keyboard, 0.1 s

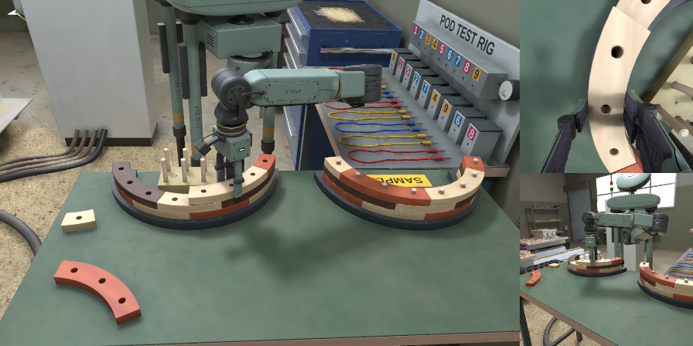R -48 568 757, 0 100 0, -55 0 84, 46. Base. Camera 636, 2 58 82, 100 -4 0

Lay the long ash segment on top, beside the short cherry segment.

> z16
